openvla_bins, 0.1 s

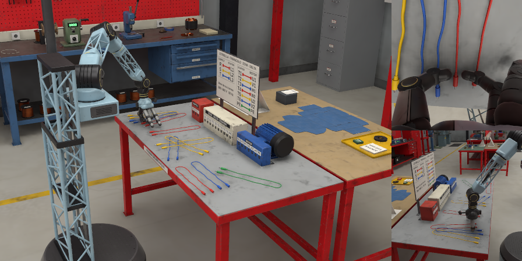R -333 -52 3360, 5 95 32, 62 22 -76, 19, tips 0 -23 158, 30 122 159, 0 20 160, -30 125 157. Camera 1222, 0 -93 -38

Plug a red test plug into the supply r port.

128 128 128 128 128 128 26 128 130 128 128 127 129 128 125 128 128 128 128
